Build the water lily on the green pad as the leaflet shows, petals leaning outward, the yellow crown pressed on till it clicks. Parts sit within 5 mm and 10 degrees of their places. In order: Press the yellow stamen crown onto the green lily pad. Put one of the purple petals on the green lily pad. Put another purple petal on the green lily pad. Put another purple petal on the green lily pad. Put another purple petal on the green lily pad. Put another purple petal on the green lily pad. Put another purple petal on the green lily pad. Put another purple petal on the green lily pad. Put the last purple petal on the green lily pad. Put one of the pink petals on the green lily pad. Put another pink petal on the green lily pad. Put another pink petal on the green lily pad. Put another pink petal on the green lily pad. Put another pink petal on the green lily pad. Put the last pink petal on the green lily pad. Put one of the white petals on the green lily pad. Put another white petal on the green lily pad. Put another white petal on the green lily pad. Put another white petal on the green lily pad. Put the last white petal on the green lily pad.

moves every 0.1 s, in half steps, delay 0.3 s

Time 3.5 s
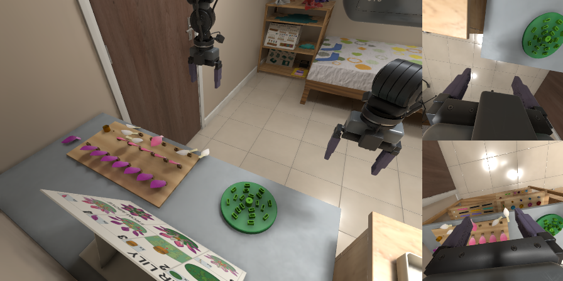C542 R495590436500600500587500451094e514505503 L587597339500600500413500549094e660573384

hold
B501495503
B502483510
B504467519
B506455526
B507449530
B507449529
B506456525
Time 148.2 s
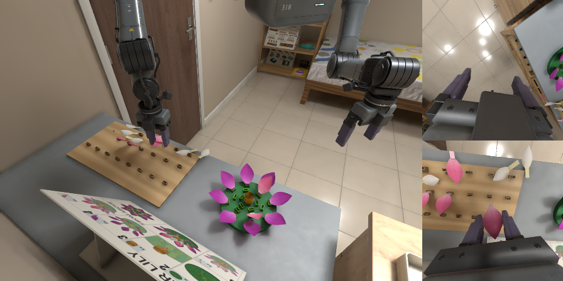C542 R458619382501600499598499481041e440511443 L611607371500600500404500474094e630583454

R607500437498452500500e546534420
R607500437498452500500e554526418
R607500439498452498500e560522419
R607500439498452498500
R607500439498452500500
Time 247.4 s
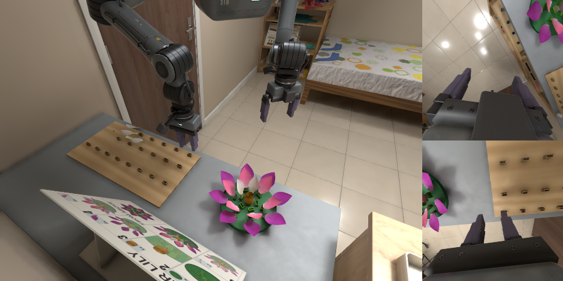C542 R481621381503600502410502543037e428521423 L558607402500600500404500473094e577583485

R436514545500532502500
R420516555500542502500
R408518564500546502500
R403520569500550502500
R401520569502552502500
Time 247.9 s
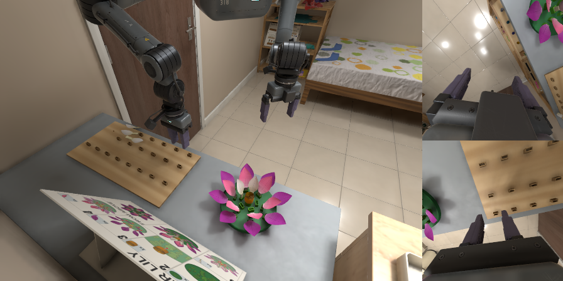C542 R470624388503600502419501559040e420522428 L558607402500600500404500473094e577583485

R402520567500550502500
R402520567500550502500
R403520569500552502500
R401520569500552502500
R401520569500550500500
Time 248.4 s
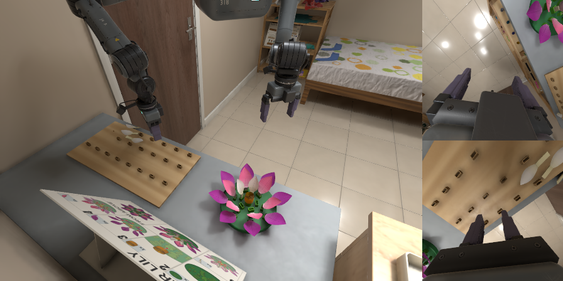C542 R443629406501600501455500589040e400521448 L558607402500600500404500473094e577583485

R402520567500550500500
R406518564498548502500
R418518555498542502500
R434518545500534500500e491488541
R454518533500524500500e493498526 Le500502498
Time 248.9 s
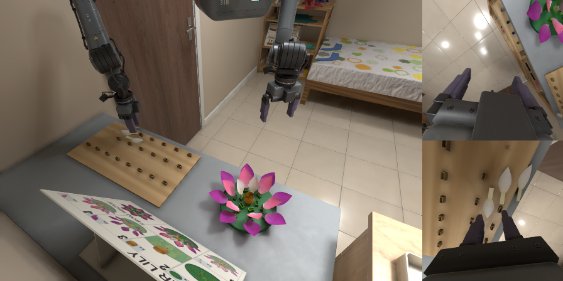C542 R416634425501600500503500600040e388516470 L558607402500600500404500473094e577583485

R470518521500516500500
R487514507
R497512503
hold
R500502500
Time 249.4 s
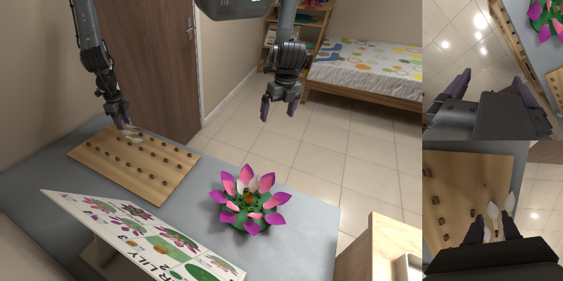C542 R402639434500600500528500596040e386513480 L558607402500600500404500473094e577583485

hold
hold
R500516500
R500528500
R502528500
R500524500
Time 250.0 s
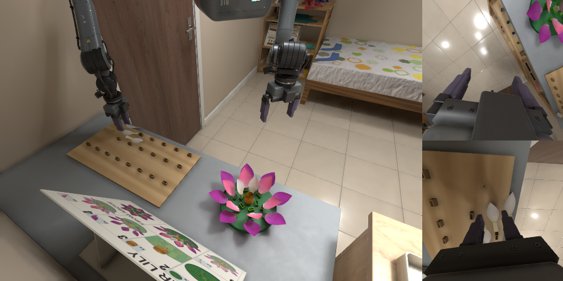C542 R402641434500600500528500596040e386513479 L558607402500600500404500473094e577583485

R498522500
R500520500
R500512500
hold
R500502500
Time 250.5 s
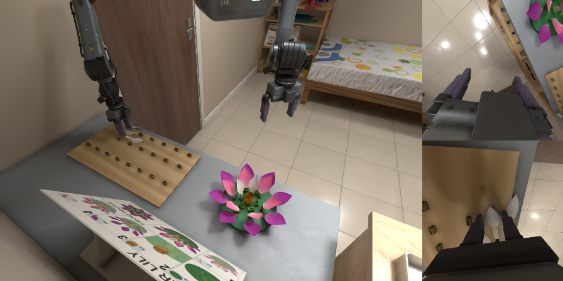C542 R401648434500600500528500596040e387516474 L558607402500600500404500473094e577583485

R500502500500500502497
R500502500500500502496
R500502500500500500500
hold
hold
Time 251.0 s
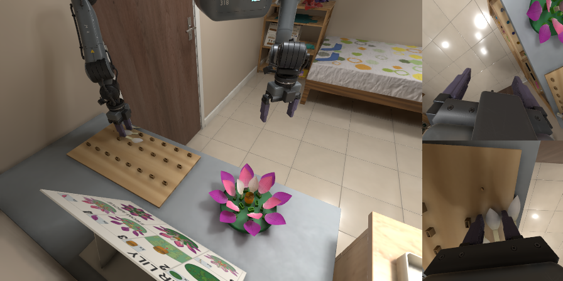C542 R401649434500600500528500596040e387517473 L558607402500600500404500473094e577583485

R502502502500500500497
hold
R502502500500500500497
hold
R500502500
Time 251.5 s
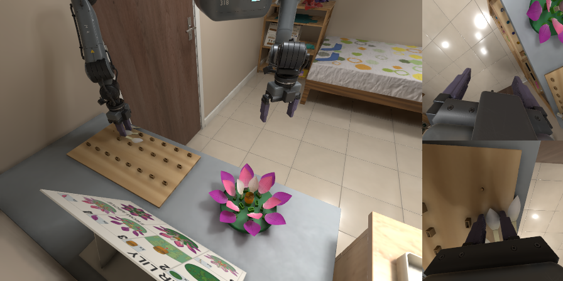C542 R401649434500600500528500596033e387517473 L558607402500600500404500473094e577583485

hold
hold
R507482492497496503500
R516466478491490506500
R531466448482476512500
R546474422472464523500
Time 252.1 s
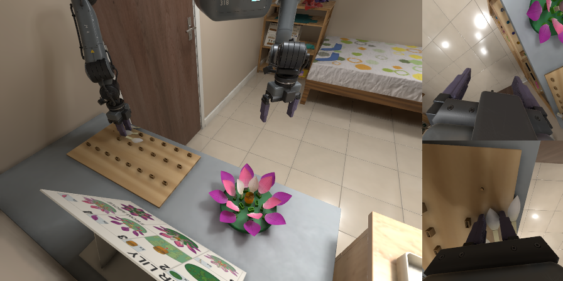C542 R402649434500600500527500596031e387517473 L558607402500600500404500473094e577583485

R560478401468456530500
R567480395467452534500
R568480393466452540500e526530435
R566478393469454544500e535530425
R568476393470456548500e545532416
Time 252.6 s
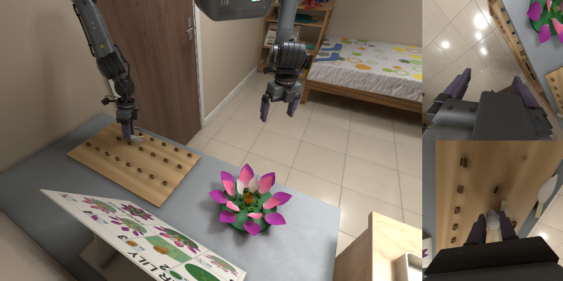C542 R413641415485596475495525597031e388517471 L558607402500600500404500473094e577583485

R568476393472458551500e555540416
R569476395475462555500e567542413
R567476397476466557500e584534406
R567474397478470558500
R566474401480474558500
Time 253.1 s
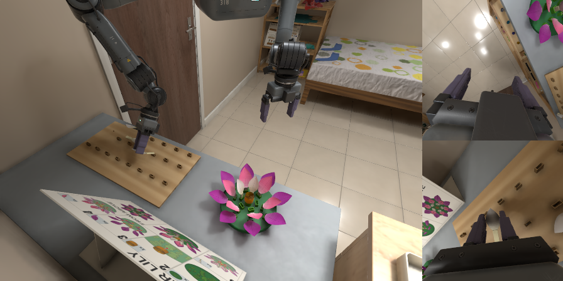C542 R432634386466572440443535575031e399526451 L558607402500600500404500473094e577583485

R559478415483478553500
R548482430486484546500
R534494449489490533500
R522506471494496520500
R510510488498498511500
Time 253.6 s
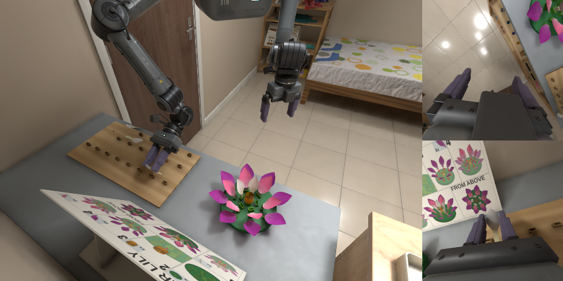C542 R450628360455537419415509552031e424534428 L558607402500600500404500473094e577583485

R503510495
R498508500
hold
R500502500
hold
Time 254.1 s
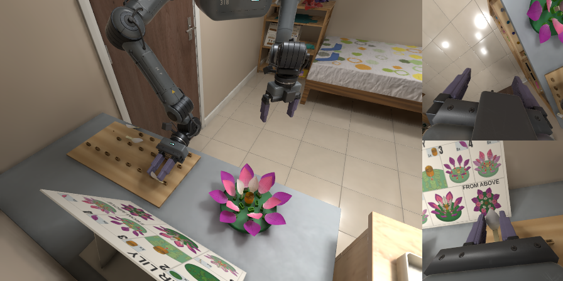C542 R454629354453528416413499549031e436539423 L558607402500600500404500473094e577583485

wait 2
R500506500
R500512502498500498500
R500514502
R500512502
R500508502
